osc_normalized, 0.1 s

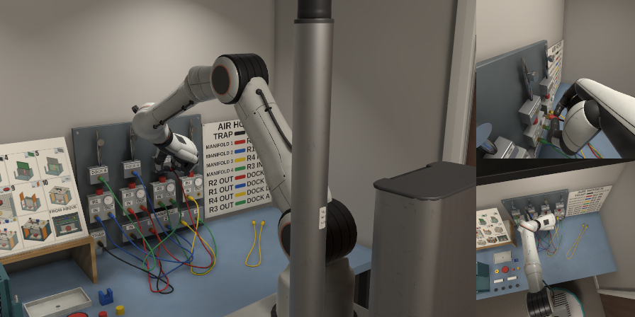R 820 -140 256, 54 -4 -84, -7 -100 0, 0, tips 25 52 154, 26 78 156, 9 64 89, -15 61 79, -31 60 72. Base. Camera -507 652 689, 75 -61 -25, -63 -77 -1

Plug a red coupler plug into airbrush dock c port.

[0.000, 0.000, 0.000, 0.000, 0.000, 0.000, 1.00, 0.000, 0.000, 0.000, 0.000, 0.000, 0.000, 0.000, 0.000, 0.000, 0.000, 0.000, 0.000, 0.000, 0.000, 0.000, 0.000, 0.000, 0.000]
